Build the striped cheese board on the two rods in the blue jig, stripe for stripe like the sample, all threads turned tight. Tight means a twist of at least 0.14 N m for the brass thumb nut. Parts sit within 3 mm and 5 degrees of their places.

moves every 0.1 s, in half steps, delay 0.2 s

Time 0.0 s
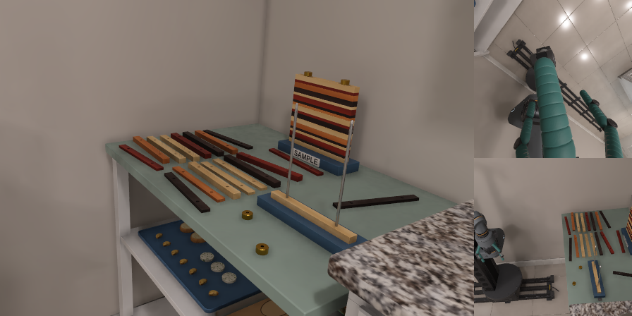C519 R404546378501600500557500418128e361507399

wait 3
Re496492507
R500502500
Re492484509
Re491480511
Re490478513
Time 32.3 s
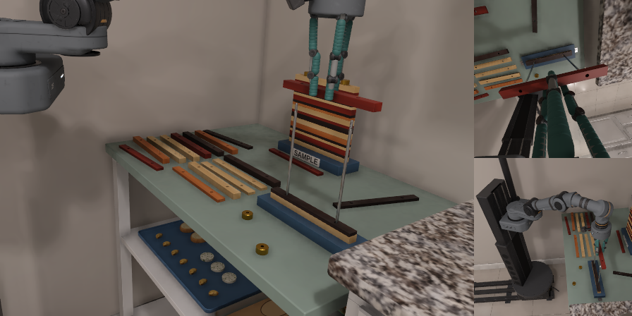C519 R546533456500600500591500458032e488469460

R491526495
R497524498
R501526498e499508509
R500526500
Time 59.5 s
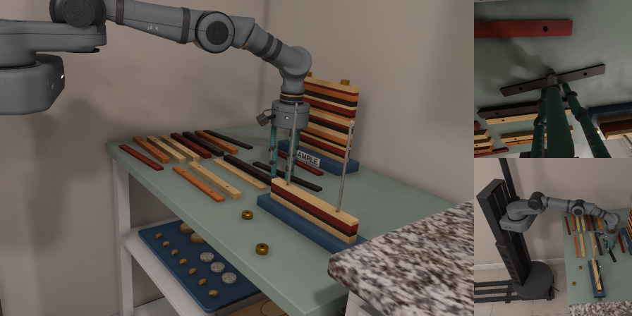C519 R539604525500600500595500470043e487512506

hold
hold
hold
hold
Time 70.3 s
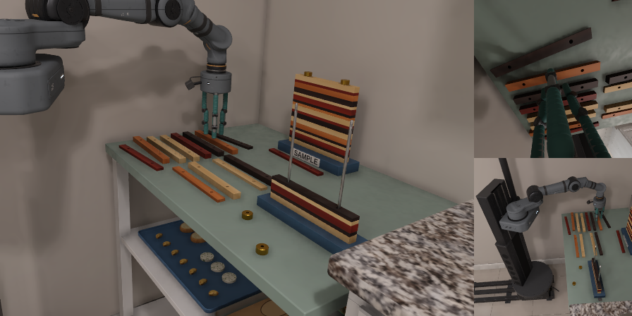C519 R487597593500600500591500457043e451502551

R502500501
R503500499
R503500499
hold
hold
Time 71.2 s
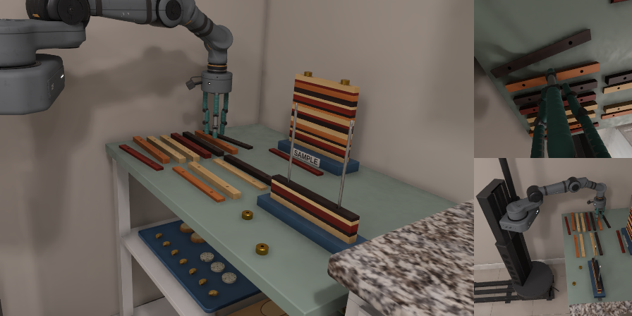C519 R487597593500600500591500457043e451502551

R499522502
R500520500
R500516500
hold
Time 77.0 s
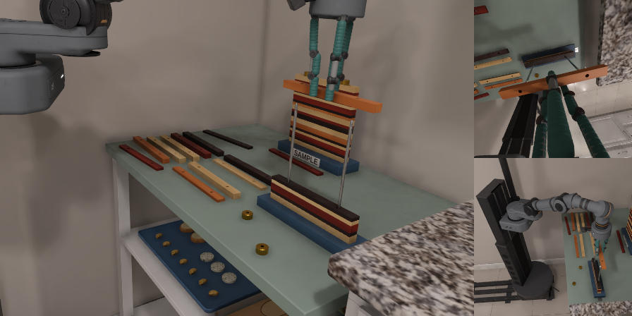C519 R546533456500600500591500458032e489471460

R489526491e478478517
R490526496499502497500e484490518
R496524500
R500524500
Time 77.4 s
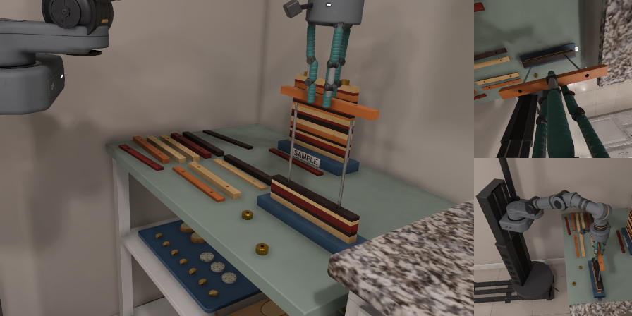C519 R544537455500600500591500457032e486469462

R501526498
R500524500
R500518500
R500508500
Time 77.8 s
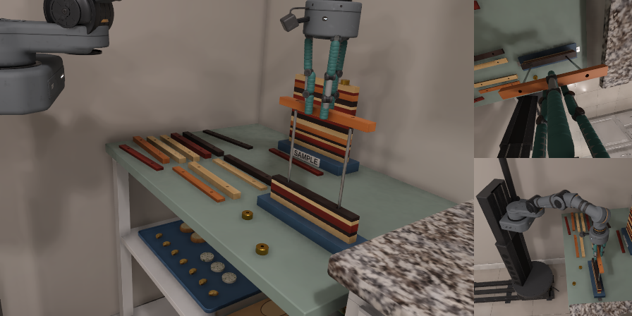C519 R544543454501600499590499457032e485470464

hold
hold
hold
hold
R500522500500498500500
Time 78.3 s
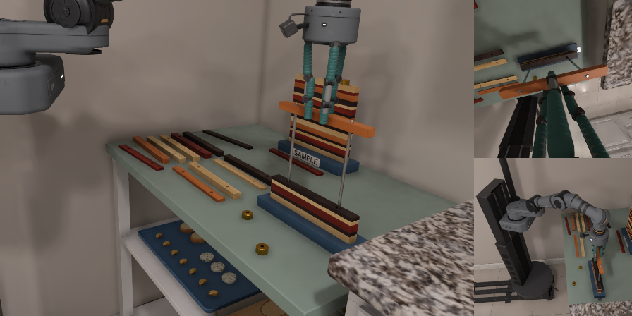C519 R544544454501600499590499457032e485470464

R500548500
R500574500499498502500
R500594500
R502604501
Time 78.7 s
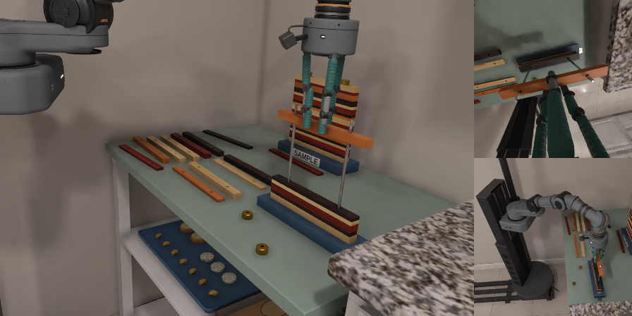C519 R544552454501600499591499458032e486472465

R500602500
R500592500e506552506
R500578500e504548505
R500554500499500497500e502534504
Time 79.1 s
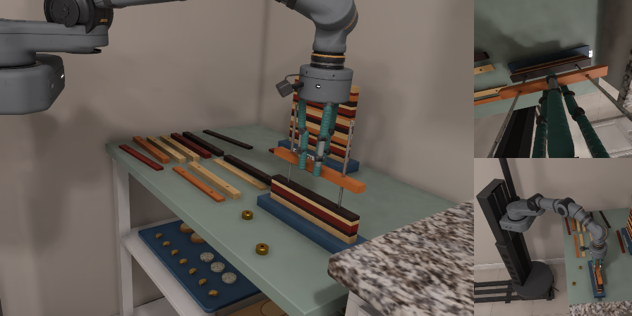C519 R544574455499600499591500458032e489482465

R500530500
R500512500
hold
hold
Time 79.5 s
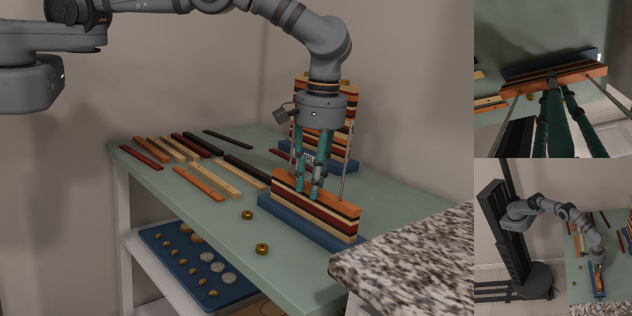C519 R544584454501600499591499458032e489490466

hold
hold
R497502501
hold
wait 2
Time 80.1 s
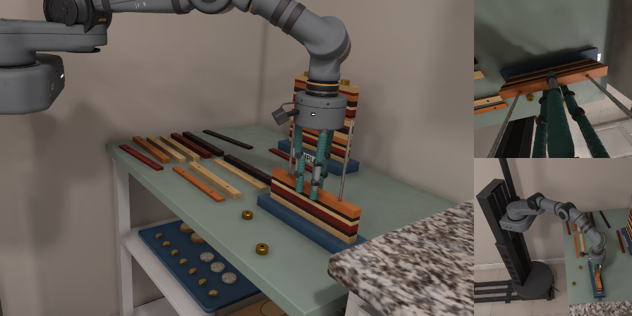C519 R544584455501600499591498458032e489490466

R500502500501500503512
hold
R498502499500500500500
hold
hold
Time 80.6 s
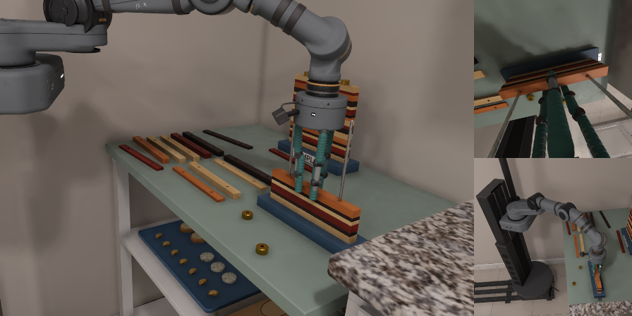C519 R544585455500600499591499458036e490491466

hold
hold
R500476500
R499448502
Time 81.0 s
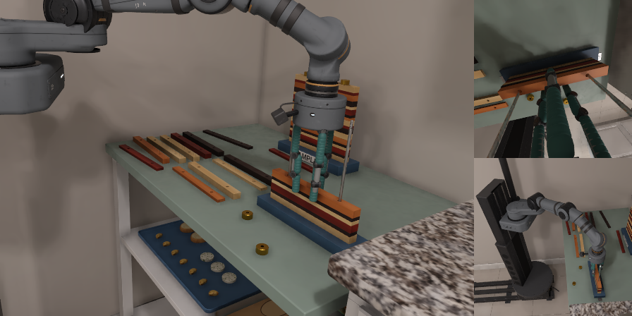C519 R544585454501600499591499458044e489490466

R497418501
R498400499
R500392500
R500392500
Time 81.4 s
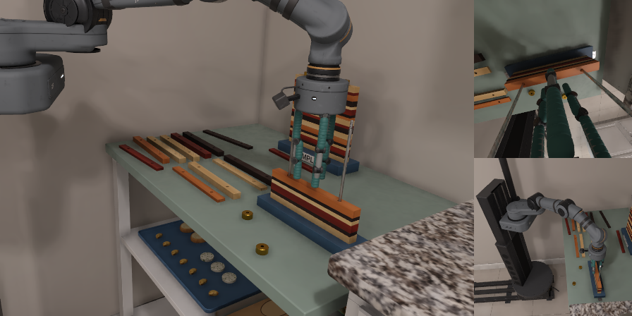C519 R544574455501600499591498458044e488483466

R499392502
R495392504
R477404521
R458422542
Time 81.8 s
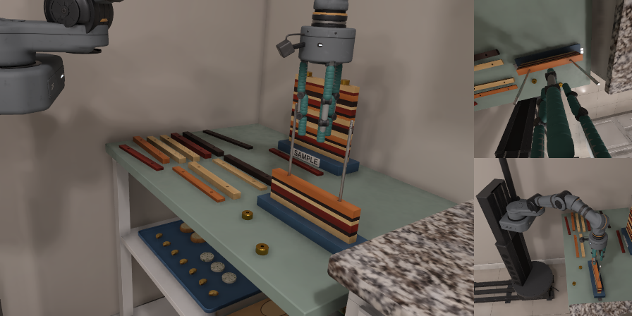C519 R544550455501600499591498458044e485471466

R438452565501500503500e446448554
R427482577
R426510579
R428528575501502503500
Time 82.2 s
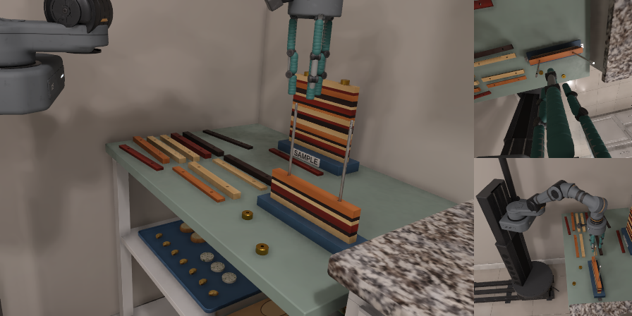C519 R535533463501600499591499458044e476459472

R432548568
R438564563
R444574557
R449580553500502500500
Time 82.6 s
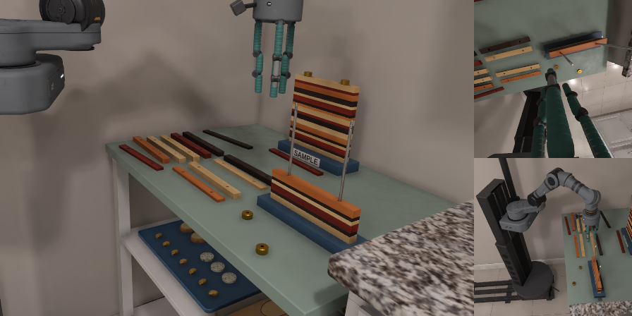C519 R520539479501600500590499457044e462451485

R452582551
R451582549
R450582551e490528536
R450582551500502500500e494536536
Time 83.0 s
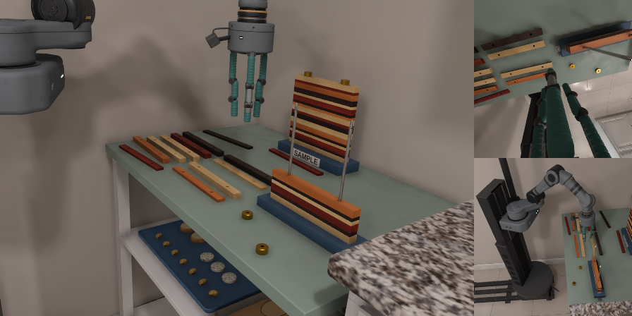C519 R508557492500600500590499456044e457453493

R451582552e497534536
R453582549e500540535
R457584544502500501500
R461582540
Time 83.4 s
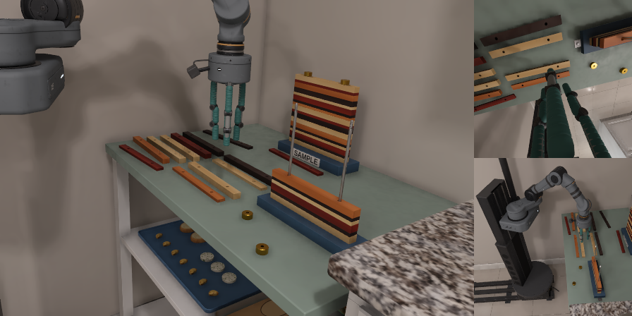C519 R497575503500600500589500455044e456459501

R476570523
R490554508
R499528502
hold
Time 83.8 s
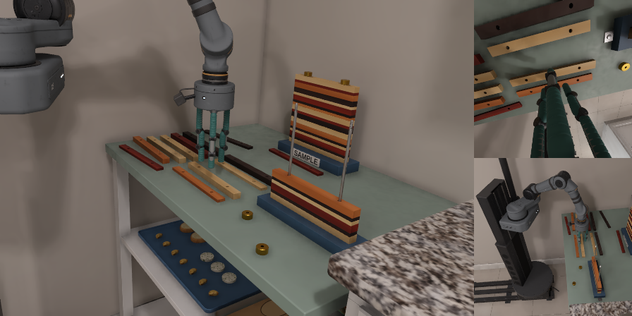C519 R489593511500600500589500455044e458470507

hold
hold
R500500500
hold
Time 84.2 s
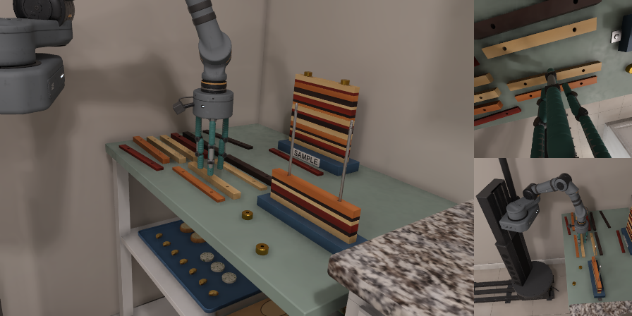C519 R489596511500600500589500455044e459472507

R501506498
R501518494498502499500
R501526494
R499526497500500500500
R501522498
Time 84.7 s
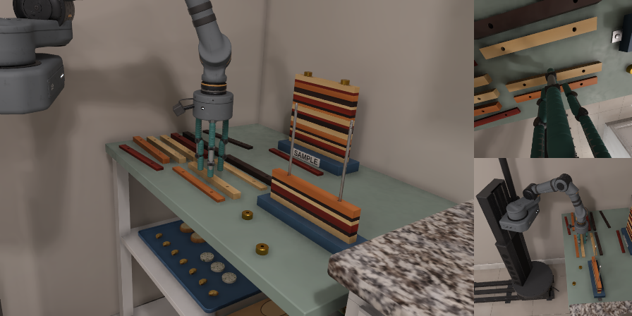C519 R489598511500600500589500455044e460474507

R500518500
R500512500
hold
hold
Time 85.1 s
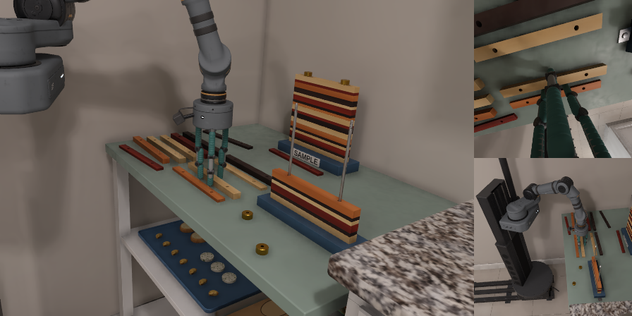C519 R489603510500600500589500455044e462478507

R500500500500500500481
hold
hold
hold
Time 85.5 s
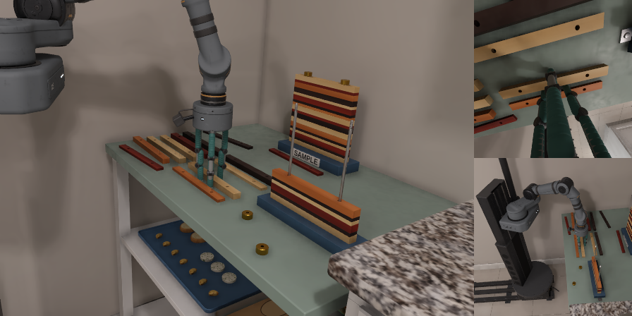C519 R489604510500600500589500455041e462478507

hold
hold
hold
R500500500500500500490
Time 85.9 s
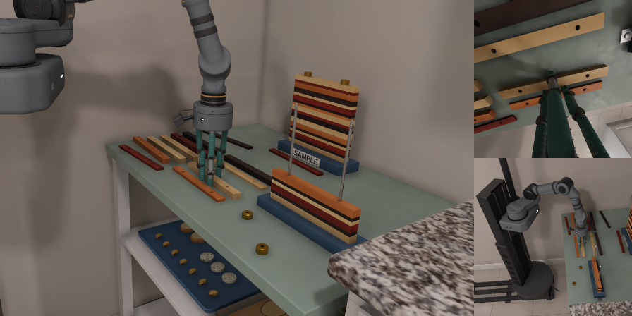C519 R489604510500600500589500455033e462478507

hold
hold
hold
hold
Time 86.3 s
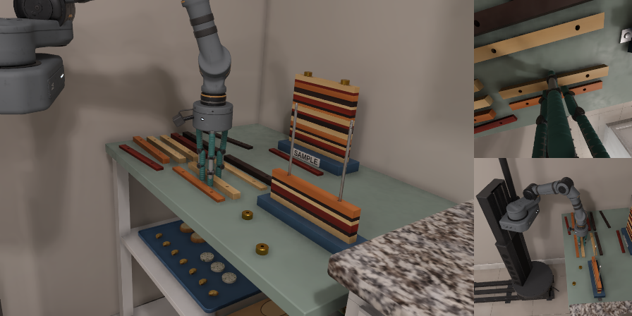C519 R489604510500600500589500455032e462478507

R500478500
R500454500
R502430497
R509416489
R519410481
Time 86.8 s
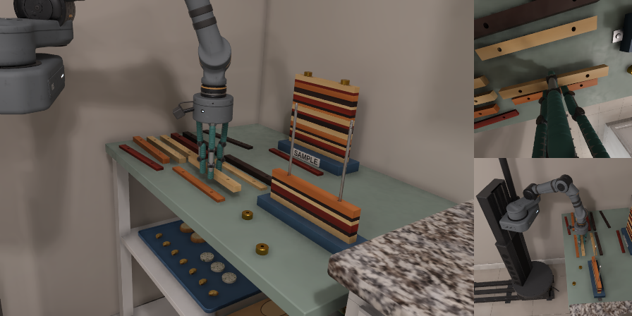C519 R489597510500600500589500455032e460474507

R528408473e480450478
R533408469e481456477
R533406469
R533406469500498500500
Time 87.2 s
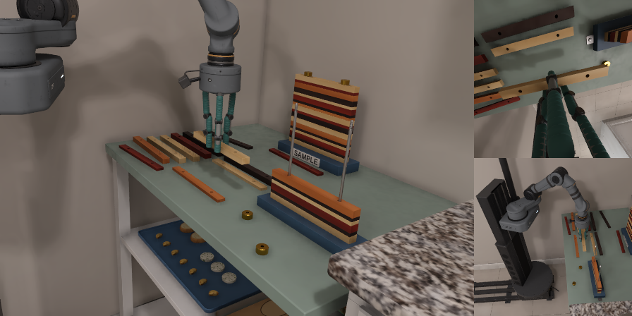C519 R494577506500600500589500455032e455461504

R534408467
R534408467
R535408465
R541416460
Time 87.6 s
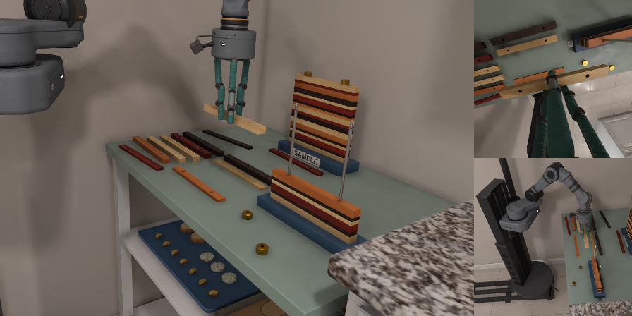C519 R501556499501600500590500456032e451452499

R550424453499498502500
R561438443
R569456434
R572476429
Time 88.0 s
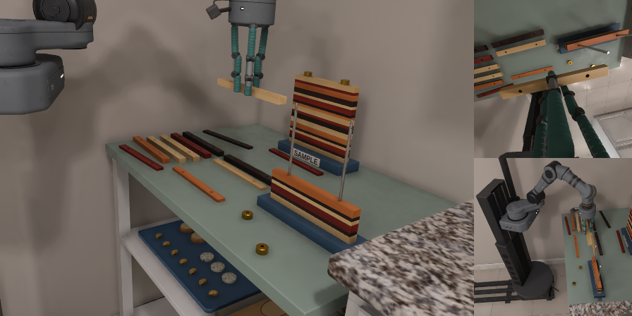C519 R510538490500600499590500457032e453447493

R576488427
R578496426
R576500427501498498500
R575502429
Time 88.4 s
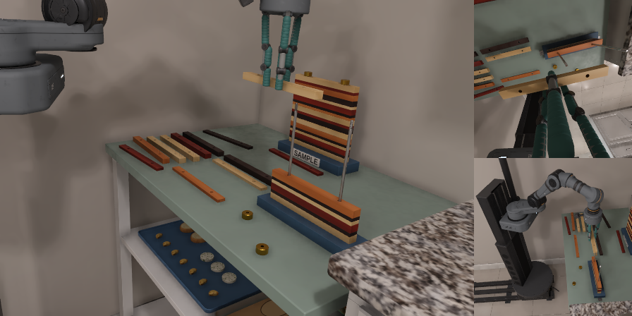C519 R526533474499600499590501457032e467452482

R571500431
R557500446
R540500461
R520498482
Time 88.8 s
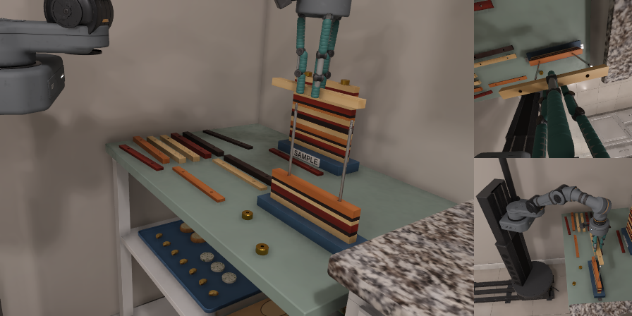C519 R542533459499600500590501457032e483464467

hold
hold
hold
R496514495
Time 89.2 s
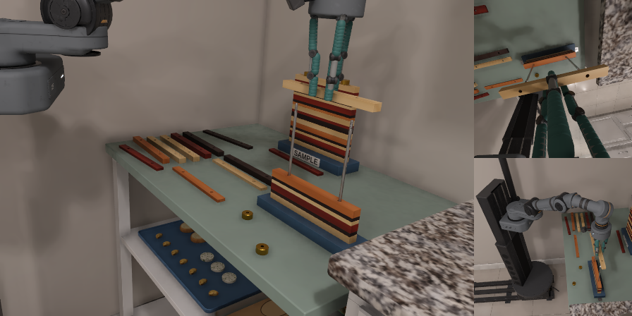C519 R545533456500600500591500458032e488471461

R491528492
R492528498499500497500
R497524501e492502516
R500524500e500512512
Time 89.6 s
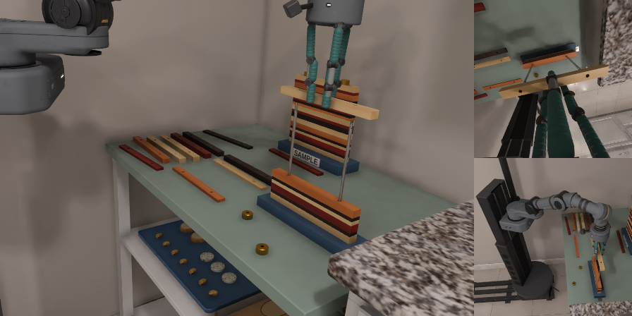C519 R544537455500600500591500457032e487469462

R500526500e500508507
R499524497
R498518499
hold
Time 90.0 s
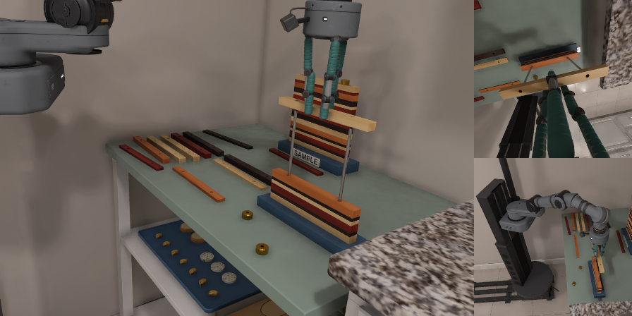C519 R544543455501600500591499458032e486470464

hold
R500500500
hold
R500504500
R500520500501500503500
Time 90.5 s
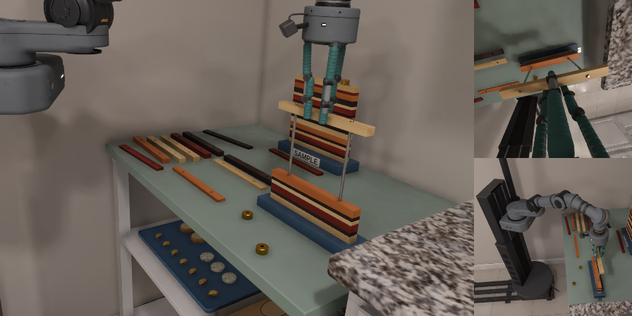C519 R544545455501600500591499458032e485471465

R500540500
R500566500
R500584500
R500594500
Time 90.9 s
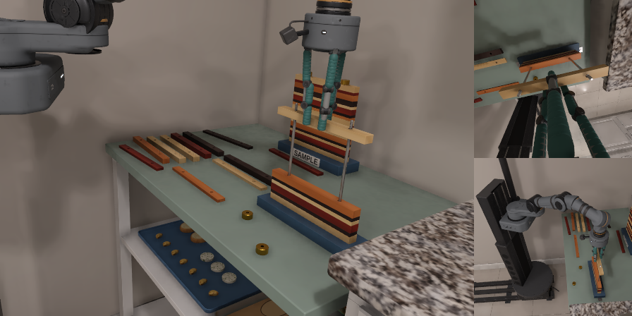C519 R544549455499600500591501458032e487473464

R500594500
R500584500
R500568500e504544505
R500546500
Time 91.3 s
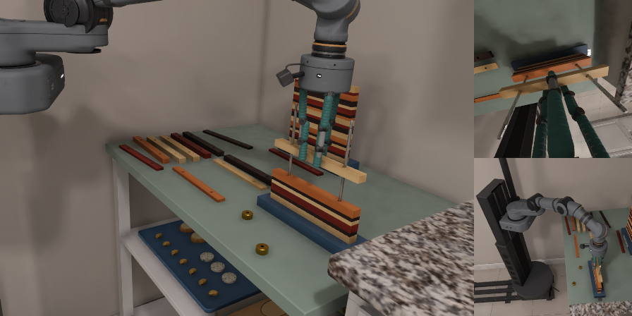C519 R544569455499600500591501458032e488482465

R500526500
R500512500
hold
hold
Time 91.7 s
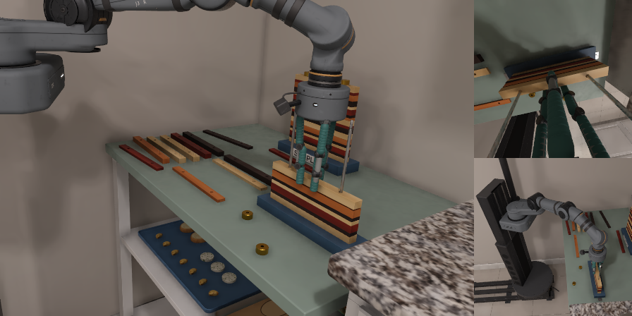C519 R544580455500600500591500458032e489489466

R500502500500500500512
hold
hold
hold
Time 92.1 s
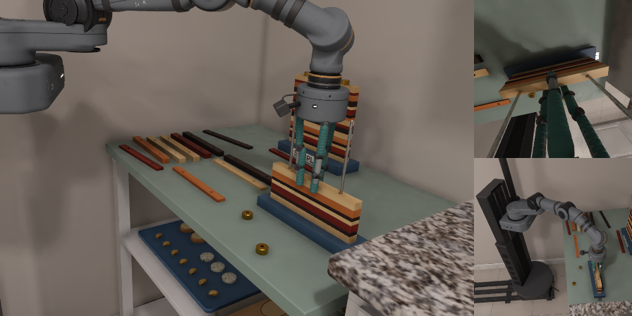C519 R544581455500600500591500458033e489489466

hold
hold
R500476500
R500452500
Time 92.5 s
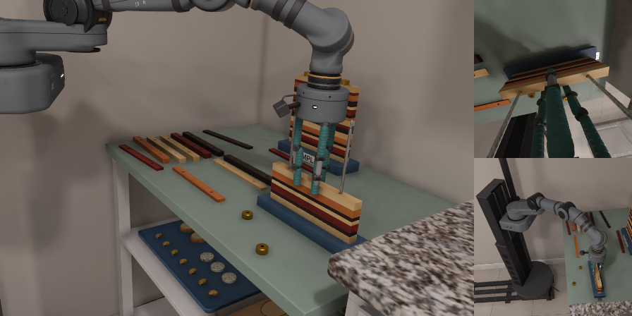C519 R544581455500600500591500458044e489489466

R500424500
R500406500
R499396497
R498396499
